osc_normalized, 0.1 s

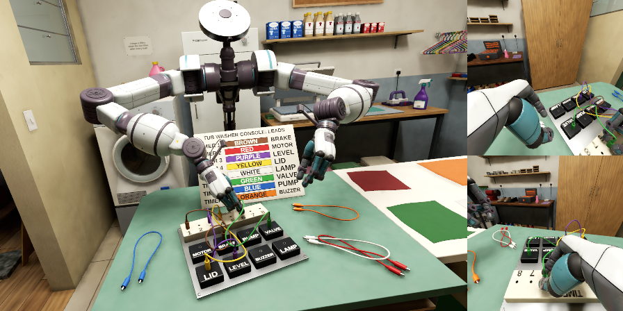R 690 -52 63, 0 52 -85, 100 -1 0, 0, tips 22 44 154, 24 74 155, 9 56 79. L 749 152 176, 1 -50 -87, -100 0 -1, 14, tips 22 -34 153, 23 -82 155, 9 -54 92. Base. Camera 1442 -127 536, -93 8 -35, 11 99 -7

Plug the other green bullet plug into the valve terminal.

[0.000, -0.004, 0.014, 0.000, 0.000, 0.000, 0.98, 0.001, -0.007, 0.000, 0.000, 0.011, 0.003, 0.000, 0.000, 0.000, 0.000, 0.000, 0.000, 0.000, 0.000, 0.000, 0.76, 0.000, 0.000, 0.000, 0.000, 0.000, 0.000, 0.000, 0.000, 0.000, 0.000, 0.000, 0.000]
